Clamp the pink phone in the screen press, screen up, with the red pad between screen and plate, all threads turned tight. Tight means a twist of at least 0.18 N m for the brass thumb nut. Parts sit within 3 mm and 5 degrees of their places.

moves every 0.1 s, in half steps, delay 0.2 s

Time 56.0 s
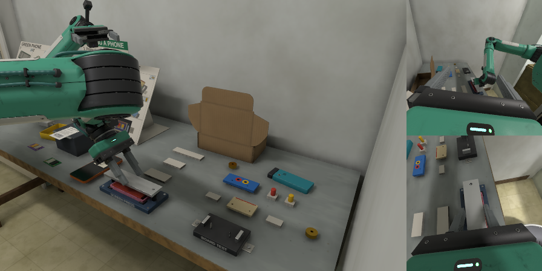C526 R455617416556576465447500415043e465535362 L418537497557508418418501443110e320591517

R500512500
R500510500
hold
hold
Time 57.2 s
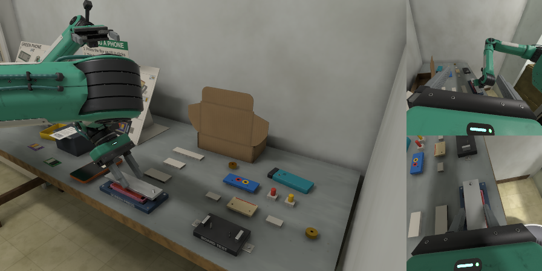C526 R455620417555576465447500415043e464537363 L418537496557508418418501443110e320591517

R499506498
hold
hold
R499498496
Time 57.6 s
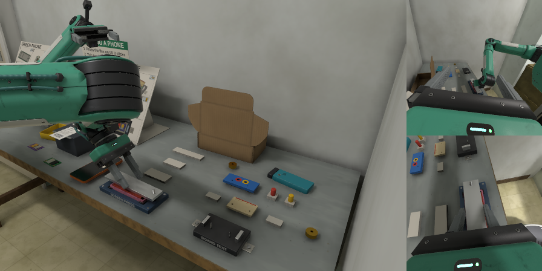C526 R455620417556575465447501415043e464537363 L418537496557508418418501443110e320591517

R499492496500498502500
R499490496
R497494495
R497502497
R499506498
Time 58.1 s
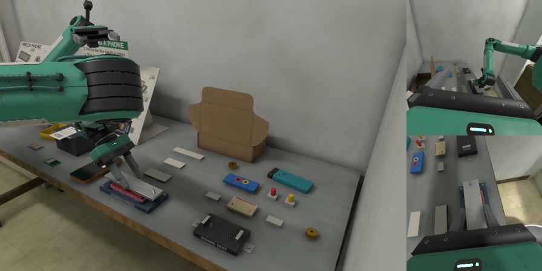C526 R455619416556576466447500415043e464536362 L419537497557508418418501443110e320591517

R499506498
R499506498
hold
hold
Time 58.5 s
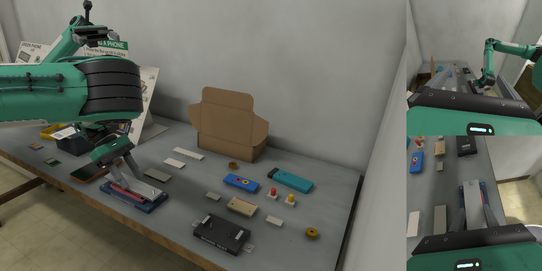C526 R455620416556576466447500415043e464537362 L418537497557508418418501443110e320591517

hold
R499498498
R499492498
hold
hold
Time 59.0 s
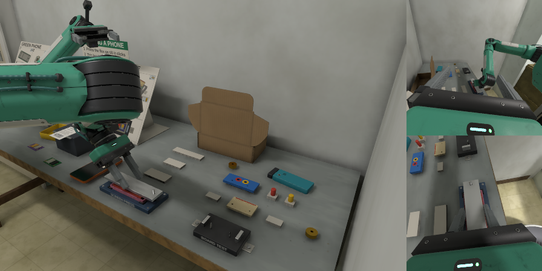C526 R455620416556575465447500415043e464537363 L418537497557508418418501443110e320591517

R499500498
R499504498
R499506498
R499506498
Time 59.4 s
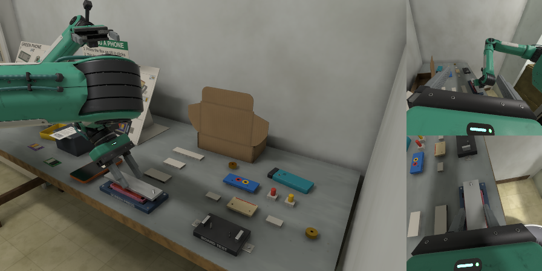C526 R455620416556576466447500415043e464537362 L418537497557508418418501443110e320591517

R499506498
hold
hold
R499498498
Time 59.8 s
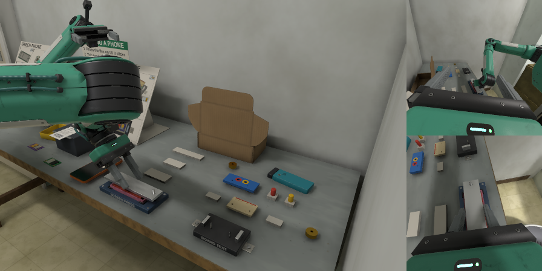C526 R455620416556575465447500415043e464537363 L418537496557508418418501443110e320591517

R500492498
hold
R499494498
R499500498
R499504498
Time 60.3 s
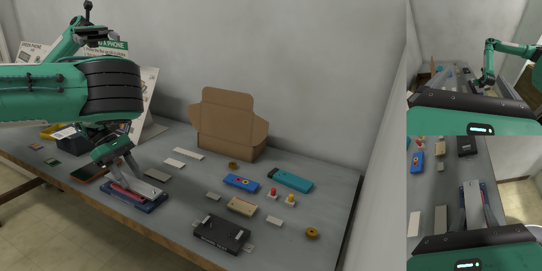C526 R455619416555576466447500415043e465537362 L419537497557508418418501443110e320591517

R499506498
R499506498
R499506498
hold
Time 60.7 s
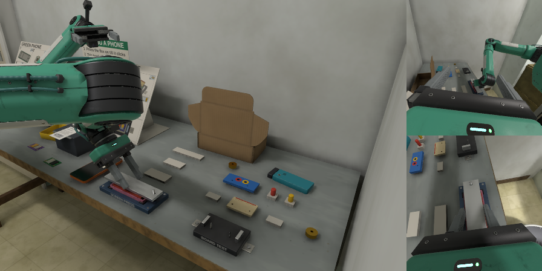C526 R455620416556576466447500415043e464537362 L418537497557508418418501443110e320591517

hold
R498498500
R498492500502502500500e499492504
hold
hold
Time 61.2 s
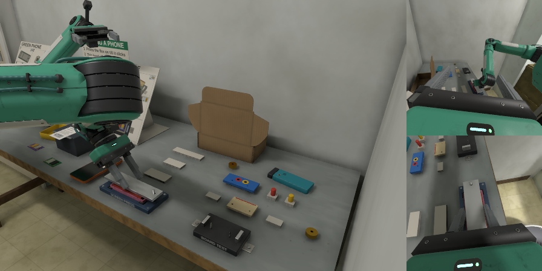C526 R455620416556575465447500415043e464537363 L418537496557508418418501443110e320591517

R498500500500500500500
R498504500
R500506498
R500506498
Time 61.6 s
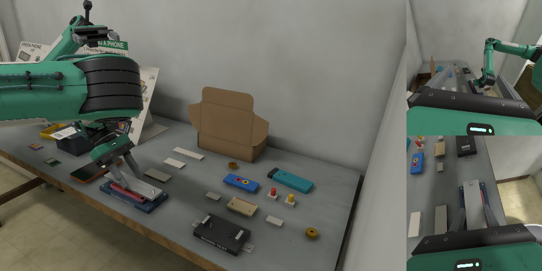C526 R455620417555576465447500415043e464536363 L418537496557508418418501443110e320591517

hold
hold
R499502498500500500513
hold
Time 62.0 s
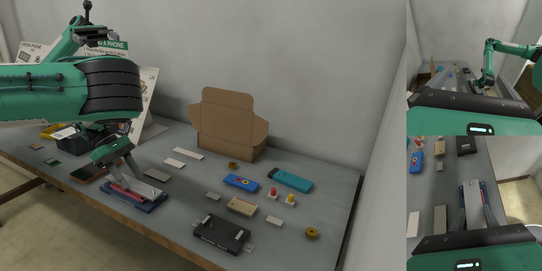C526 R455621417556575465447500415043e464537363 L418537496557508418418501443110e320591517

hold
hold
R496486501
R491464504
R500440502501494502500
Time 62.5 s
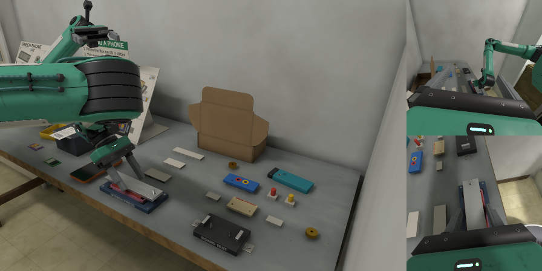C526 R455621417556575465447500415056e464537363 L419537497557508418418501443110e320592517

R518428494501486502500
R548436481501478504500
R578456467501470506500
R599476458502468507500e511462394
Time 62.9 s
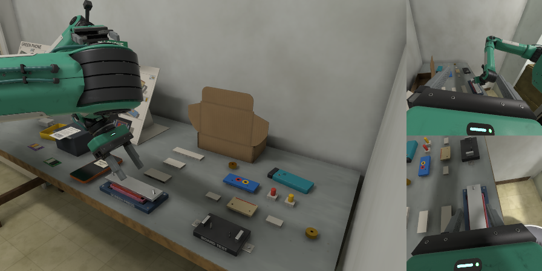C526 R456611417556576468451500413056e465531360 L418537497557508418418501443110e320592517

R604490453502468507500
R603496455503468505500
R603500455503468505500
R603500455502466507500e491498401
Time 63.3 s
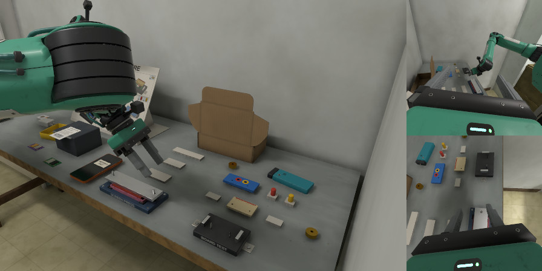C526 R474605410558579482471500404056e467523338 L419537496557508418418501443110e320592517

R604500453501466506500e487496408
R601498454501466506500e486504423
R601500454501466506500e485508433
R601498454501466506500e485504443
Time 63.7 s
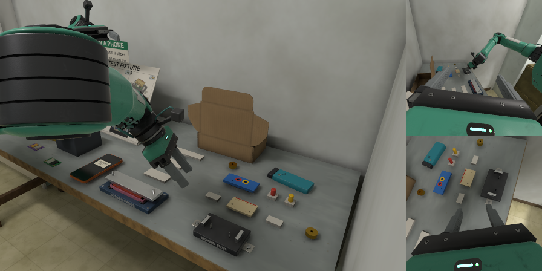C526 R496605401557582497495500400056e465522317 L419537496557508418418501443110e320591517

R601498454499466506500
R599498456499466506500
R599500456499466506500
R599500454499466506500
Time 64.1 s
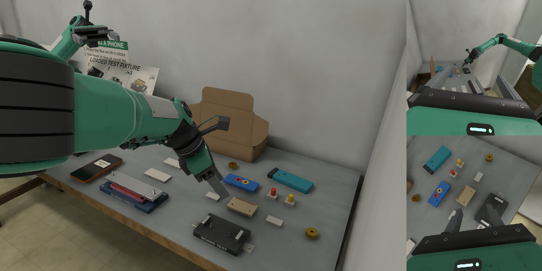C526 R518605391552585510519500402056e462523304 L419537496557508418418501443110e320592517

R599498454499466506500
R599498456497466505500
R599502456495466505500
R593514465495466505500
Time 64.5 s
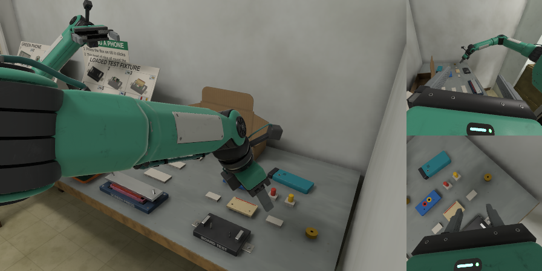C526 R539605382544587521542501409056e461526300 L419537496557508418418501443110e320591517

R583532479497464505500
R563546495497466503500
R537548507498472501500
R514536510498482501500
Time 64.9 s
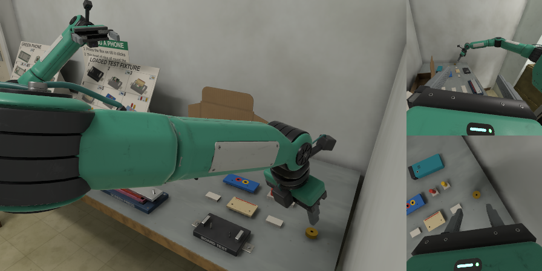C526 R560609375534590528563501422056e465535310 L419537496557508418418501443110e320591517

R501516506
hold
hold
hold
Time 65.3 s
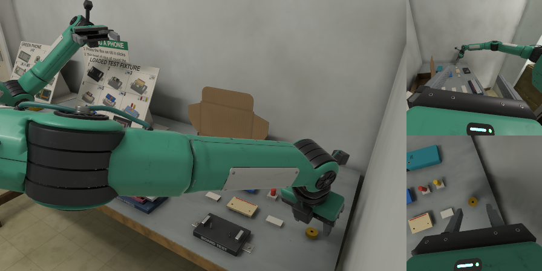C526 R565617376528591532573501432056e467543321 L419537496557508418418501443110e320591517

hold
hold
R495496503
R493496504
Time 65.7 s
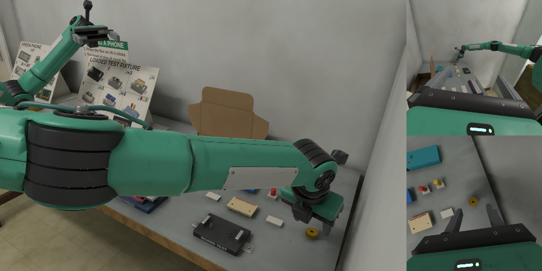C526 R565617376529591531573501432056e467543321 L419537496557508418418501443110e320591517

hold
hold
R498496500
R498498500500500500487
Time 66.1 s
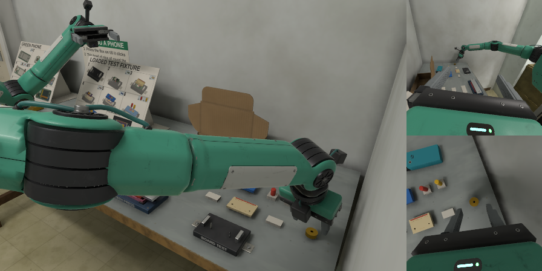C526 R565617376529591531573501432056e467543320 L419537496557508418418501443110e320591517

R501510506
R507524514
R510534517
R510534517499500498500
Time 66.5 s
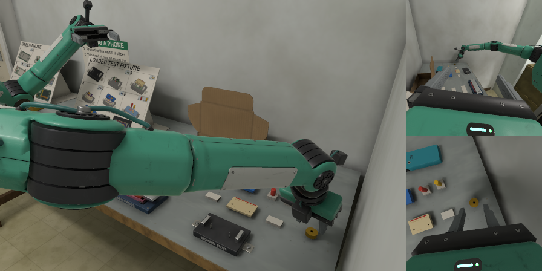C526 R565618377528591532573501432043e467544322 L419537496557508418418501443110e320591517

R507530512
R504524509
R501514506500500500500
hold
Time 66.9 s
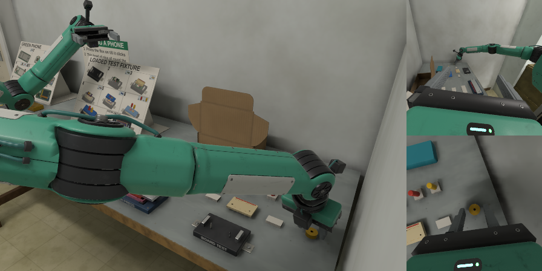C526 R568626380529591531573500432043e467551332 L419537496557508418418501443110e320591517

hold
hold
hold
hold
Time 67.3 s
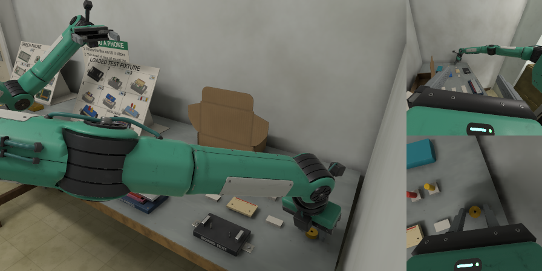C526 R569628381529591531573500432043e467553336 L419537496557508418418501443110e320591517

hold
R493494496
hold
hold
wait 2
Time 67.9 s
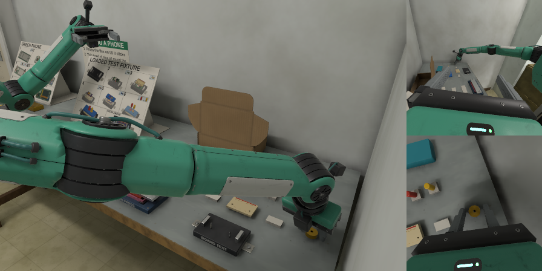C526 R569627380529591531573500432043e467552335 L419537496557508418418501443110e320591517

R496498501500500500460
R496496499500500500460
R494496499500500500460
R494496499500500500490
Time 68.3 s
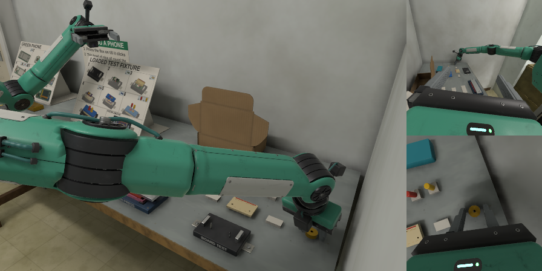C526 R569627381529591531573500432031e467553335 L419537496557508418418501443110e320591517

R494486499500498498490
R494464501500492498490
R492438500500484500500
R482418506500474502500
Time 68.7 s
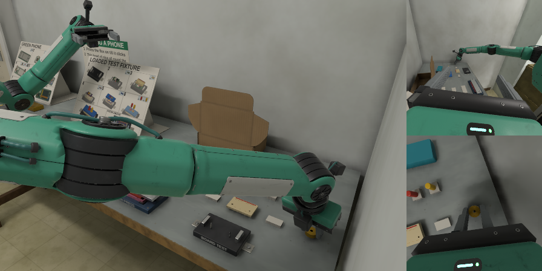C526 R569626380529591531574500433027e467552335 L419537496557508418418501443110e320591517

R469412511500468500500
R446424518502464500500e502448449
R424446525502462500500e498456440
R403470534500460502500e490474438
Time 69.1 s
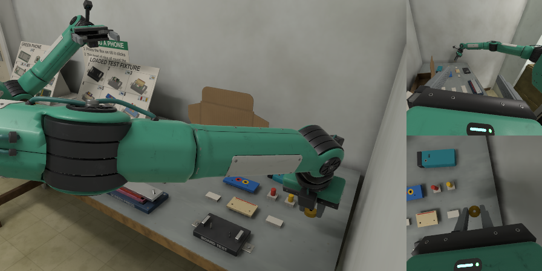C526 R565610382523591536585499448027e468544328 L419537496557508418418501443110e320591517

R392488540500462502500e491484444
R387496543501464502500
R387498543501464502500
R385498540500464502500
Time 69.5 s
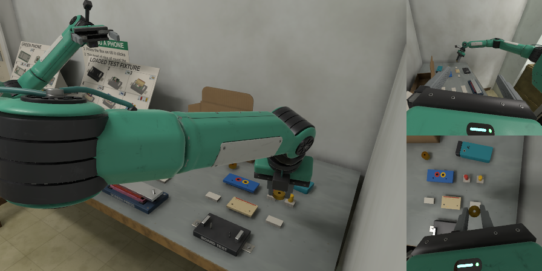C526 R545605389512591541596499473027e466536313 L419537496557508418418501443110e320592517

R385500540500464500500
R387500541500464500500
R387498543501464502500
R387498541500464502500
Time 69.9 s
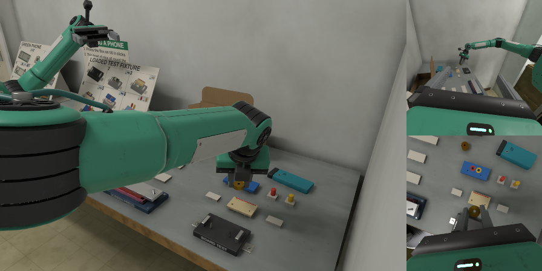C526 R522605398502591542600499498027e463534304 L419537496557508418418501443110e320592517

R385500540500464502500e501496504
R385498540500464502500e504494511
R387498541501464502500e506496518
R388498539500464500500
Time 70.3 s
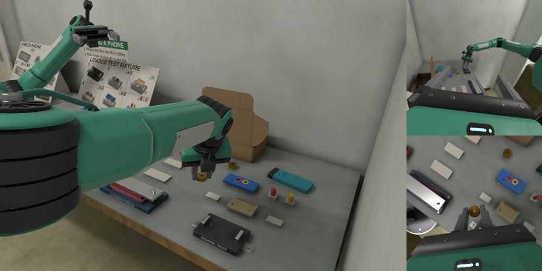C526 R499605406490591541597500524027e463534302 L419537496557508418418501443110e320591517

R388498537500464500500
R388498537500464500500
R388498539500464502500
R390498539500464502500e512498546 Le504500501
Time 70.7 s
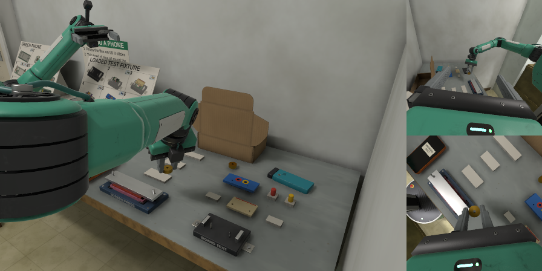C526 R476605414480591537588499548027e463533305 L419537496557508418418501443110e320591517

R390498537501466502500e512496554
R390500537502466500500
R395506534500466500500
R411518528500466500500
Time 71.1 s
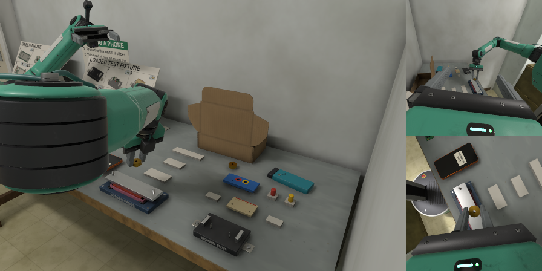C526 R453605422471591531573500569027e466532314 L419537496557508418418501443110e320592517

R434530519500468500500
R461534509500476500500
R483526502500484500500
hold
